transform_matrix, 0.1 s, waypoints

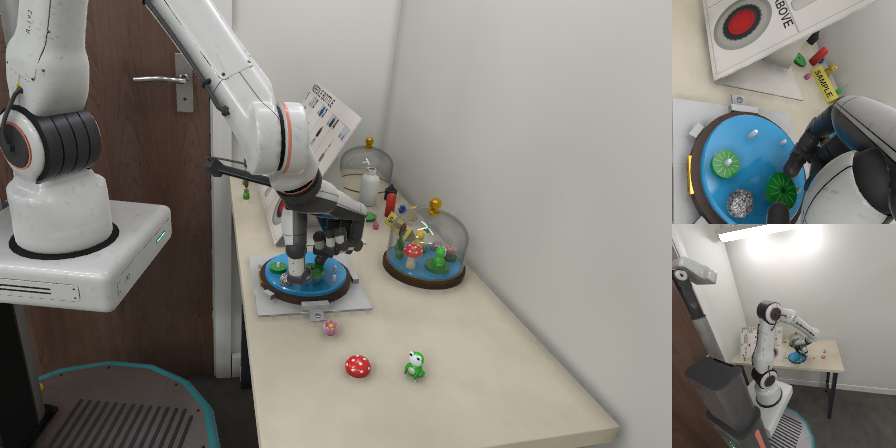R 505 -55 820, 9 -3 -100, 42 91 1, 17, tips 24 39 154, 25 92 156, 9 62 97, -15 59 86, -31 57 78. Base. Camera 520 -749 1233, 2 91 -42, 100 3 9
matrix: -0.903 0.421 0.090 0.505 0.419 0.907 -0.034 -0.055 -0.096 0.007 -0.995 0.820; gripper: 0.017; thumb: 0.024 0.039 0.154; index: 0.025 0.092 0.156; middle: 0.009 0.062 0.097; ring: -0.015 0.059 0.086; little: -0.031 0.057 0.078
base: 0.000 0.000 0.000

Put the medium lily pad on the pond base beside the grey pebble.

matrix: -0.904 0.418 0.092 0.504 0.417 0.908 -0.035 -0.055 -0.098 0.007 -0.995 0.816; gripper: 0.002; thumb: 0.025 0.043 0.153; index: 0.025 0.089 0.155; middle: 0.009 0.062 0.095; little: -0.030 0.057 0.078
